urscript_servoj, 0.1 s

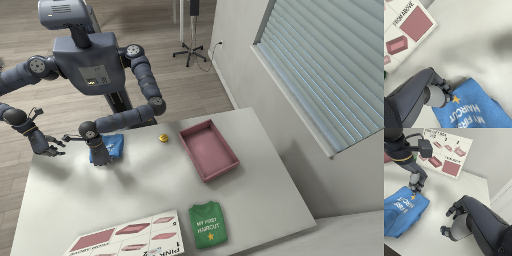R joints 51 78 -52 134 66 -53 62, 445 -204 869, -1 42 -91, 100 9 3, 15, tips 14 26 124, 15 68 125, 7 44 74, -10 40 66, -21 39 59. L joints 78 13 -77 90 62 -93 68, 523 -28 825, -32 2 -95, -94 8 32, 0, tips 15 -37 125, 21 -50 126, 4 -48 125, -12 -47 122, -28 -49 109. Torso joints 555. Base. Camera 955 269 1677, -50 18 -85, 27 96 5
servoj([0.8897, 1.3610, -0.9084, 2.3409, 1.1591, -0.9218, 1.0797]) # right
rq_move(214) # right
set_thumb([0.014, 0.026, 0.124]) # right
set_index([0.015, 0.068, 0.125]) # right
set_middle([0.007, 0.044, 0.074]) # right
set_ring([-0.010, 0.040, 0.066]) # right
set_little([-0.021, 0.039, 0.059]) # right
servoj([1.3693, 0.2305, -1.3502, 1.5777, 1.0775, -1.6266, 1.1902]) # left
rq_move(255) # left
set_thumb([0.015, -0.037, 0.125]) # left
set_index([0.021, -0.050, 0.126]) # left
set_middle([0.004, -0.048, 0.125]) # left
set_ring([-0.012, -0.047, 0.122]) # left
set_little([-0.028, -0.049, 0.109]) # left
set_torso([0.555])
set_base([0.000, 0.000, 0.0000])

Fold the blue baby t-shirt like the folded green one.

servoj([0.8892, 1.3621, -0.9082, 2.3421, 1.1580, -0.9208, 1.0806]) # right
set_thumb([0.015, 0.025, 0.125]) # right
set_index([0.015, 0.067, 0.125]) # right
set_middle([0.007, 0.044, 0.075]) # right
set_little([-0.021, 0.039, 0.060]) # right
servoj([1.3862, 0.2445, -1.3478, 1.6406, 1.0429, -1.6374, 1.2301]) # left
set_thumb([0.019, -0.068, 0.110]) # left
set_index([0.019, -0.033, 0.118]) # left
set_middle([0.005, -0.041, 0.121]) # left
set_base([0.000, 0.000, 0.0002])
